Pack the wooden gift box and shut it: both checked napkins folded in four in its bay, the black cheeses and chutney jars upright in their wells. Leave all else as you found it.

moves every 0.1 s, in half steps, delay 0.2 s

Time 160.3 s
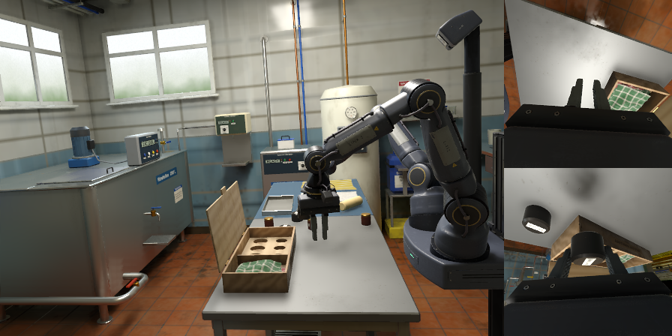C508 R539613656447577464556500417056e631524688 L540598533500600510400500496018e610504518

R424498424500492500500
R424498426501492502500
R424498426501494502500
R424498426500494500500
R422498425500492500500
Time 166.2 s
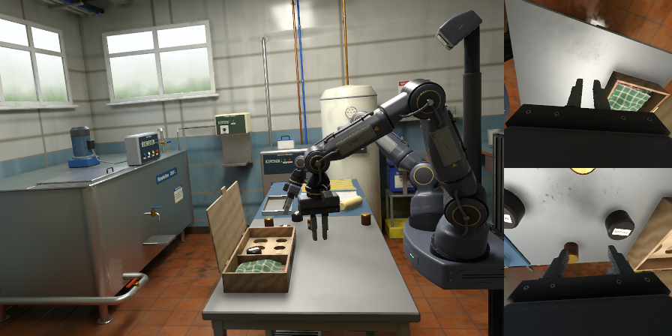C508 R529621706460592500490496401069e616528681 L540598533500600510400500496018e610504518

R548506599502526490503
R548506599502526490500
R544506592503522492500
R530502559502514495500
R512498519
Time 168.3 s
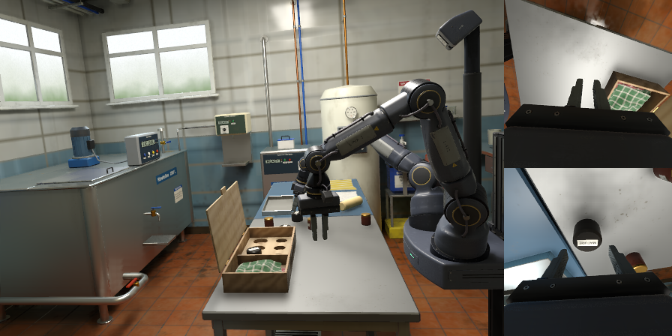C508 R542631735470595511466500406072e615537688 L540598533500600510400500496018e610504518

R501530497501500502500
R502516499
R502506499500500500497
R502498499
R502498499500500500497
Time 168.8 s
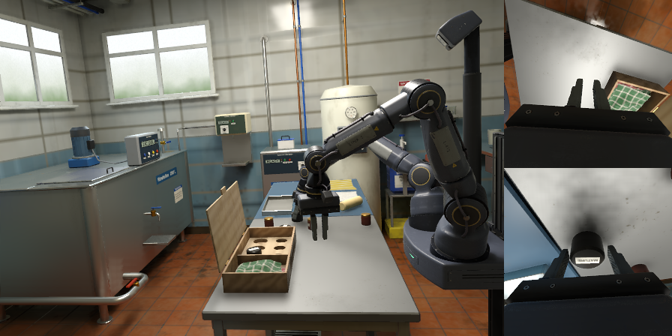C508 R542638735469595511465500406065e614540690 L540598533500600510400500496018e610504518

hold
R501498497500500500497
hold
R502496499500500500497
hold
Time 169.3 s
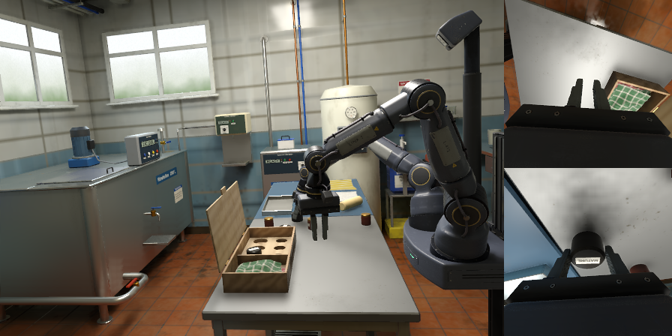C508 R542638735470595511465500406056e614540690 L540598533500600510400500496018e610504518

R502498499500500500497
hold
hold
R503498496502500499496
R503498496500500500508
R502498499500500500500
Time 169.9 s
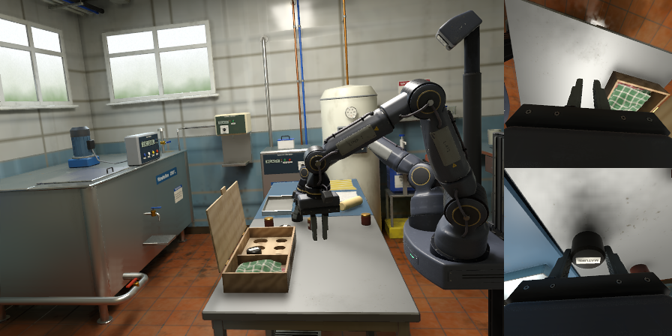C508 R542638735470595511465500406056e614540690 L540598533500600510400500496018e610504518

hold
hold
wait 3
R502454499
R501408497
R497386490
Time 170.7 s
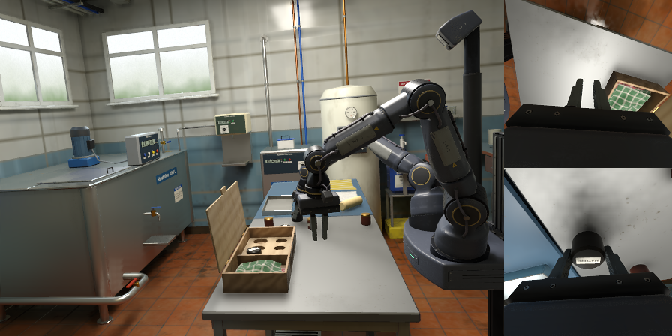C508 R542637735470595511465500406056e615539690 L540598533500600510400500496018e610504518

R493398477
R478428448500498500500
R464462420500494500500
R454486405500494500500
R456496404500494500500
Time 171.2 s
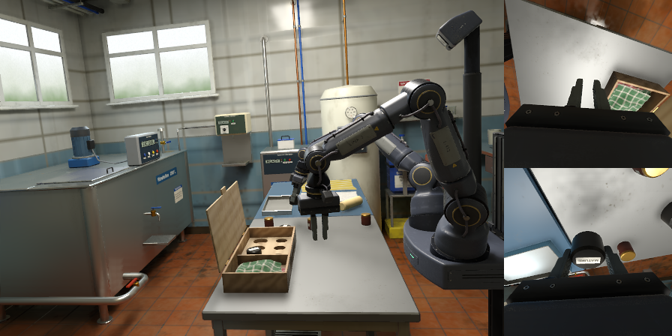C508 R539614728470595511466500406056e617527681 L540598533500600510400500496018e610504518

R454498400500494500500
R455498402500494500500
R455498402500494500500
R457500403498494501500
R455498402499494503500
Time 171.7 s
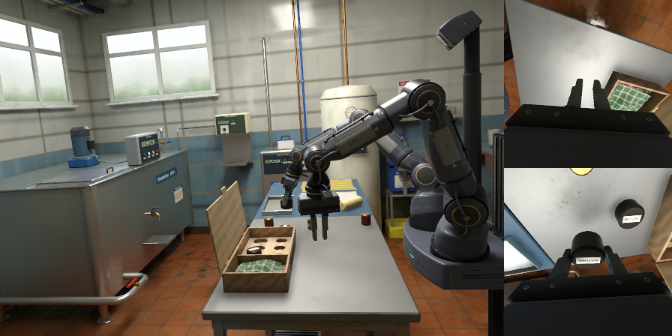C508 R526614702469595509471500404056e610524671 L540598533500600510400500496018e610504518

R454498400501494502500
R454498400500494500500
R456498404500496500500
R457500405500496500500
R457498405500494500500
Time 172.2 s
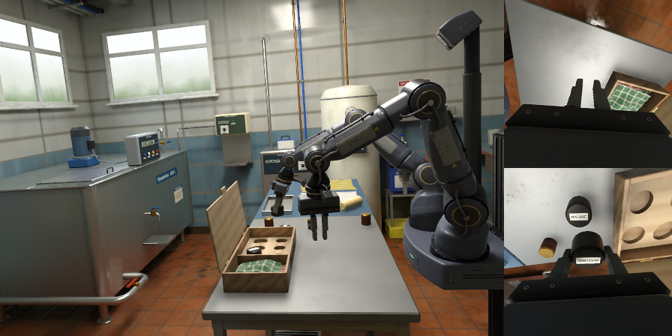C508 R514614676469595508476500403056e602525659 L540598533500600510400500496018e610504518

R456498404500494500500
R456498404499494503500
R456498404499494503500
R457500407500494500500
R463506418500494500500
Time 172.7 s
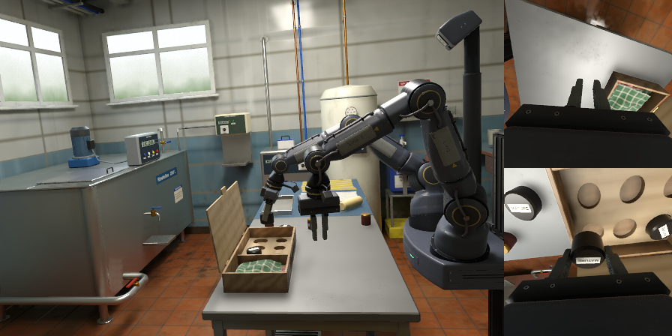C508 R501614650468595506481500402056e593530646 L540598532500600510400500496018e610504518

R470516437
R481534458
R493546481
R500532496
hold
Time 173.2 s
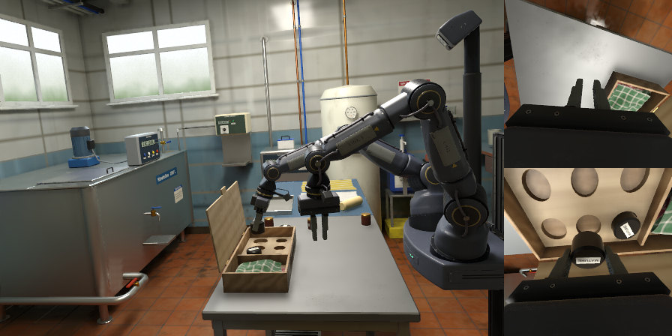C508 R493621632468595505484500401056e586539637 L540598532500600510400500496018e610504518

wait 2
R503498501
hold
R504498503
hold
R504498503
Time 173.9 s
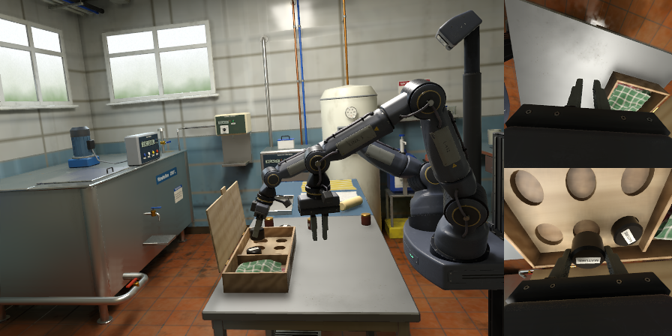C508 R493623633468595505484500401056e585539637 L540598532500600510400500496018e610504518

hold
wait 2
R500520500
R497542499
R498550501
R500540500
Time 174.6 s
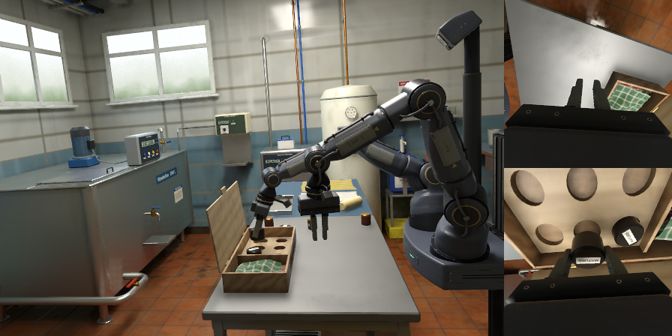C508 R493626633468595505484500401056e584542637 L540598532500600510400500496018e610504518

R503534501
R503528501500498500510
R503516501500500500507
R502504499500500500500
hold
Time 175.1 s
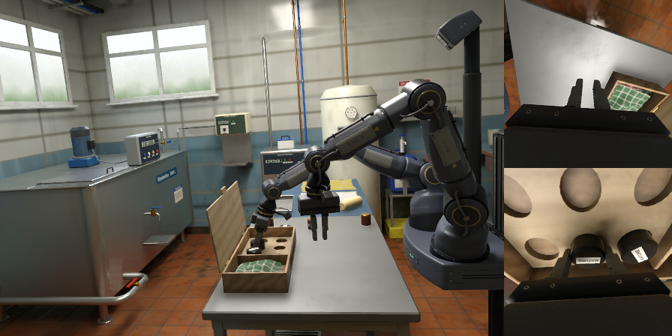C508 R492636633468595505484500401056e582546637 L540598532500600510400500496018e610504518

hold
R503500501
hold
hold
hold
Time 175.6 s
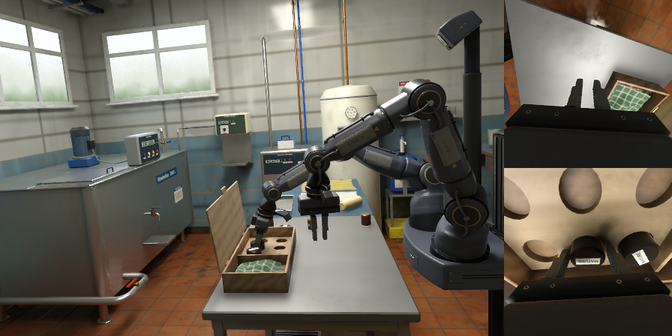C508 R492636633468595505485500401063e582547637 L540598532500600510400500496018e610504518

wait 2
R503468501
R503438501
R502420499
R504422503
R512432519500504500500
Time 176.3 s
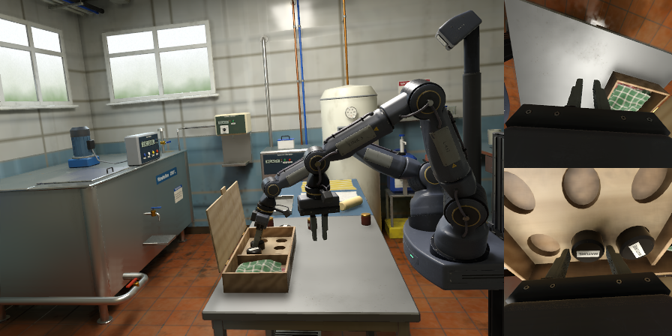C508 R493628633468595505485500401063e584542637 L540598532500600510400500496018e610504518

R526452538500508500503
R541480562500514500500
R551502579500518500500
R558512587500520500500
R557512586500520500500
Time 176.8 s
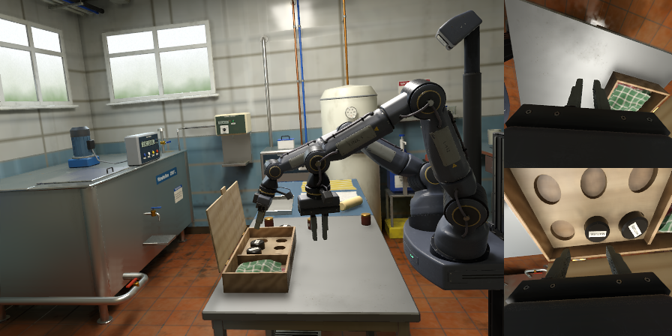C508 R498617642468595507477500403066e591531643 L540598532500600510400500496018e610504518

R554512585500520500500
R557514586500520500504
R556514584500520500500
R557512586500520500500
R556512584500518500500
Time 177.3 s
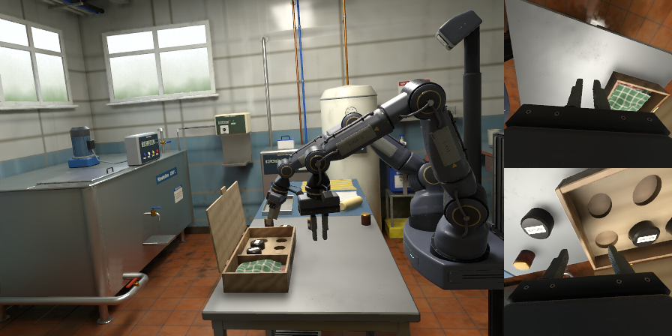C508 R513620665470595513460500408070e599525652 L540598532500600510400500496018e610504518

R553512578500518500500
R534506550502512499500
R513500516
hold
hold
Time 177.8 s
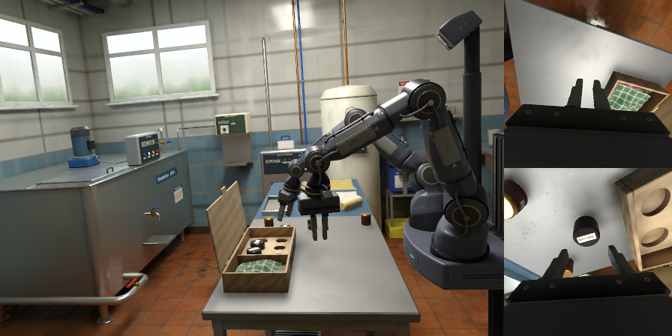C508 R524623683472594517447500415070e603523657 L540598533500600510400500496018e610504518

hold
hold
R502520499
R500542500
R500554500
R500548500498500501497
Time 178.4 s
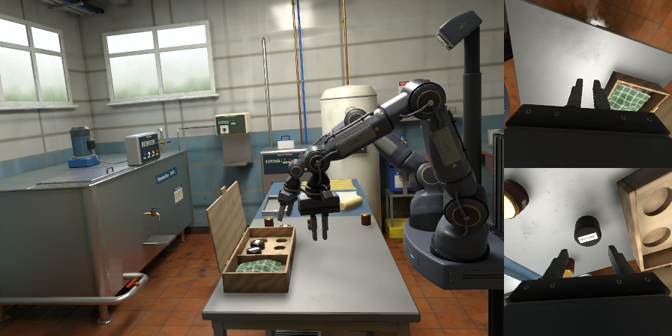C508 R524626683472595518447500415070e601525657 L540598533500600510400500496018e610504518

R502540499
R502532499
R502518499
R502504499
hold
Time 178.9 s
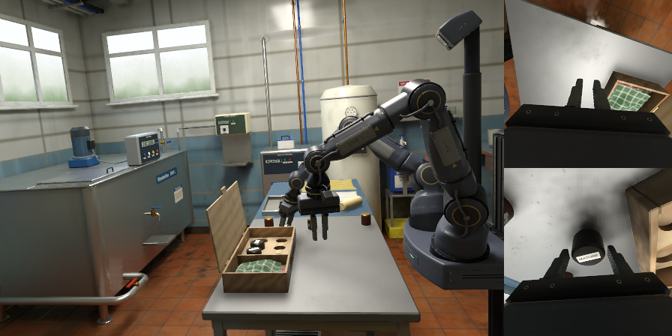C508 R524638683472595517447500415067e597530658 L540598533500600510400500496018e610504518

R504498498500500500497
R502498499500500500496
hold
R502498499500500500497
hold
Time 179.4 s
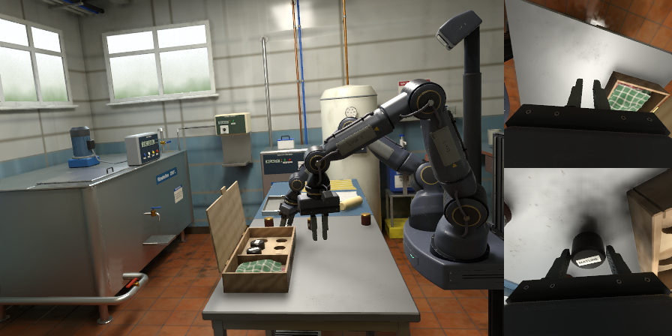C508 R524638683472595517447500415063e597530658 L540598533500600510400500496018e610504518

R502498499500500500497
hold
R502500499500500500497
hold
hold
hold
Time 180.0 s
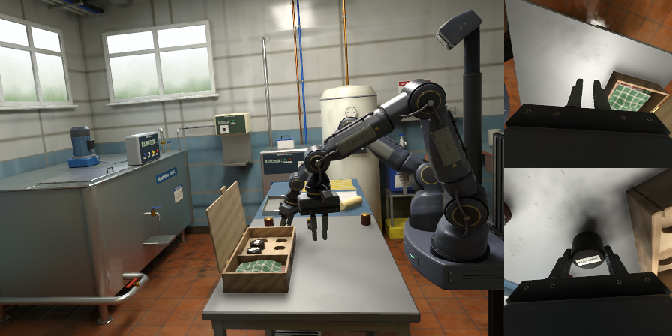C508 R524638683472595517447500415055e597530658 L540598533500600510400500496018e610504518

hold
R503456501e518480504
R502414499e535460502
R496388496e540454495
R490402485500502500500e527468486
R468430464500510500500
R447460444500518500500
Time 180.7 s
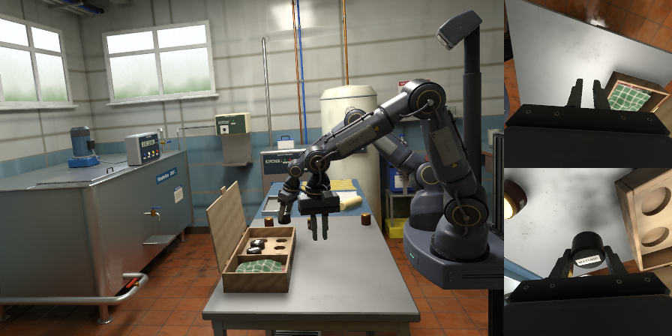C508 R523619682473595517447500415055e604522657 L540598533500600510400500496018e610504518

R436486431502522499500
R431496425503522501500
R431500425501522502500
R435502430498522501500
R448510441500518500500
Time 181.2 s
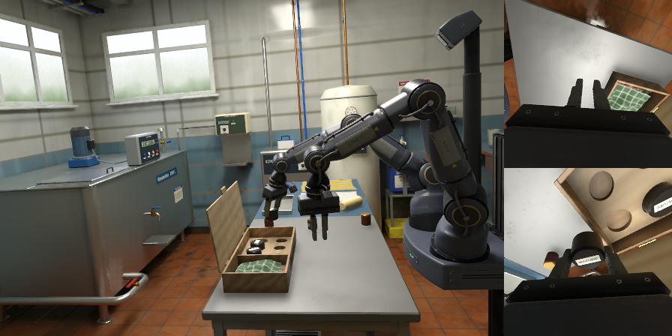C508 R506614664476595522432500427055e593529643 L540598532500600510400500496018e610504518

R462520456501514502500
R478534475
R490544489
R498532496500500500500
R502510499
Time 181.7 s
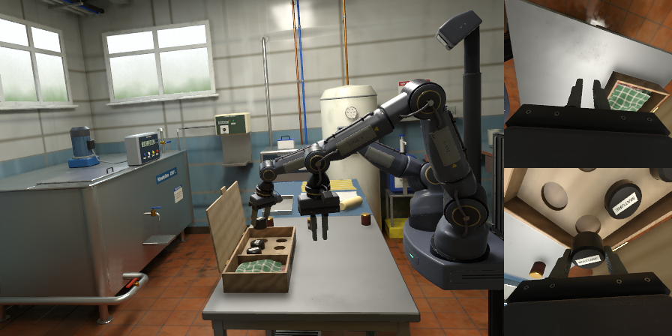C508 R497621654479595525425500434055e584542635 L540598532500600510400500496018e610504518

hold
hold
R502520499
R500542500
R502550499
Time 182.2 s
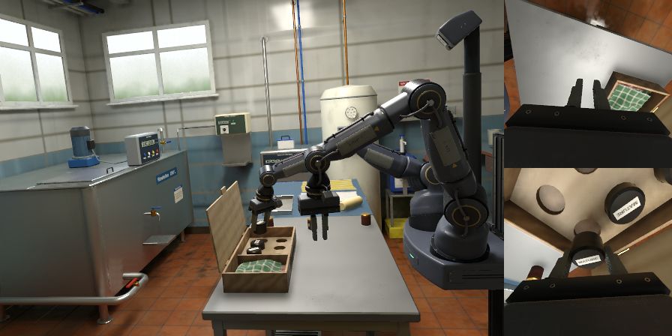C508 R496624654479595525425500434055e583543635 L540598532500600510400500496018e610504518

R503540501
R503534501
R503528501500500500507
R502518499
R503504501
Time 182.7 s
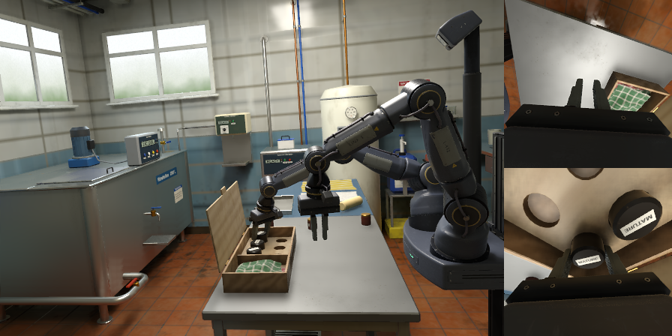C508 R496636654479595525425500434055e581549635 L540598532500600510400500496018e610504518

hold
hold
hold
R503466501
R503434501
R502416499
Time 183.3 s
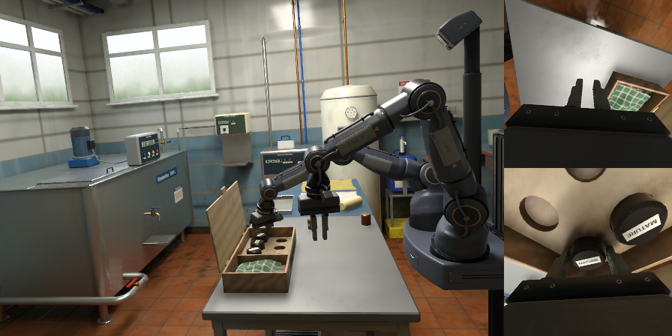C508 R496636654479595525425500434062e581548635 L540598532500600510400500496018e610504518

R507422501
R527434509499498498500
R549454518496496497500
R574478527496494496500
R591496534496492496500
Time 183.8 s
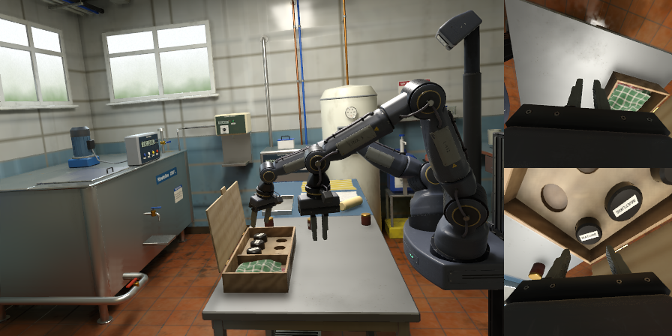C508 R500617655479595524425500433062e588535637 L540598532500600510400500496018e610504518

R599504537497490495500
R601504536496490493500
R601506536495490494500
R599506537495492494497
R601506536496492493500
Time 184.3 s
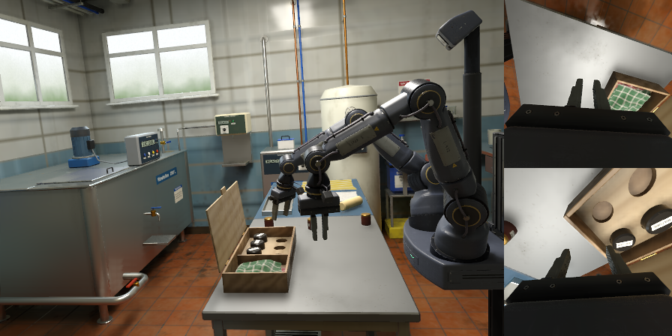C508 R524616664482597519431501427062e603518646 L540598532500600510400500496018e610504518

R599504535496492493497
R599504537495490494500
R602504538495490494500
R599504537496492493500
R599504535496492493500
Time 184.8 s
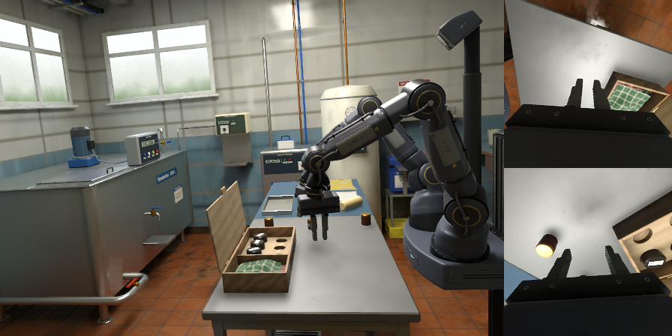C508 R550618674485598513438501422059e620510656 L540598533500600510400500496018e610504518

R600504534495490494500
R599504535495490494500
R599506537496492493500
R601506536496492493500
R599504535496492493500
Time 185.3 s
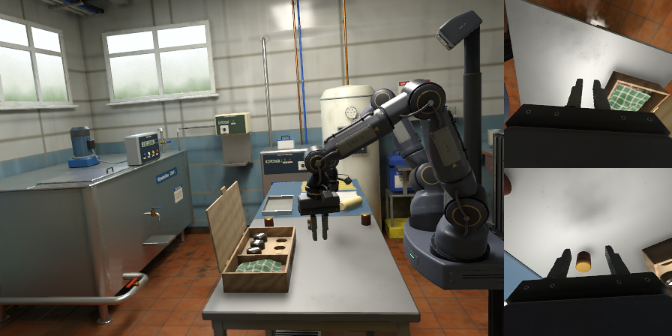C508 R576620684490599508445501417059e636505663 L540598533500600510400500496018e610504518

R600504534495490494500
R599504535495490494500
R599504537497492495500
R599504535497492495500
R595504533496492493500
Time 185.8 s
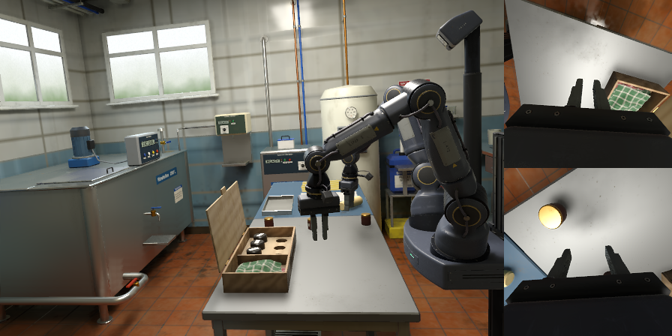C508 R605621695495600503453500412059e650503665 L540598533500600510400500496018e610504518

R557502520497494495500
R521500505
hold
hold
hold
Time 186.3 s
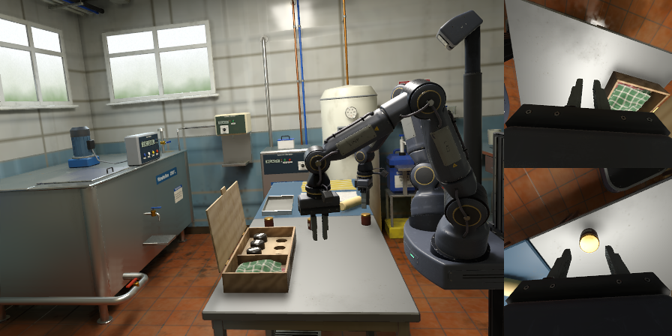C508 R618622700498600501456500410059e654503664 L540598533500600510400500496018e610504518

hold
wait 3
R499522498
R498544496
R498554496
R501548497501500502497
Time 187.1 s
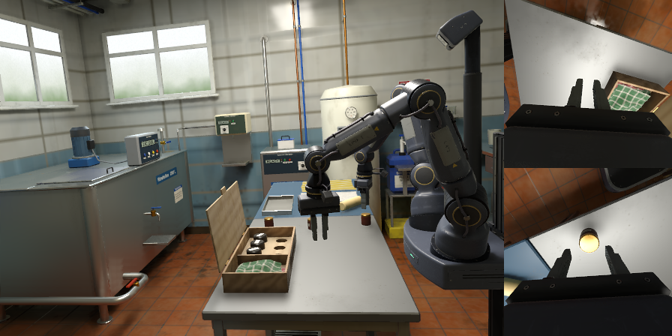C508 R618625699498600501456500410059e650504667 L540598533500600510400500496018e610504518

R502540499
R502530499
R502516499500500500497
hold
hold
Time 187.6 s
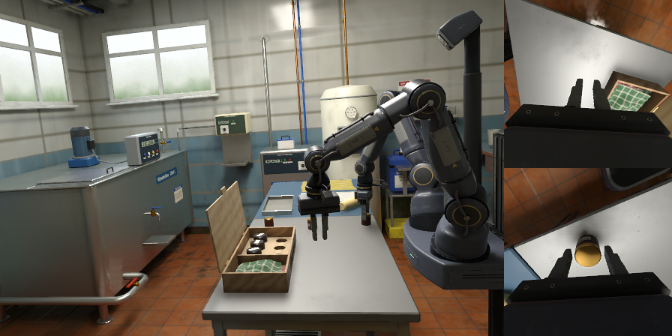C508 R617636699498600501456500410053e642508672 L540598533500600510400500496018e610504518

R502498499500500500497
hold
R502500499500500500497
hold
R502498499500500500497
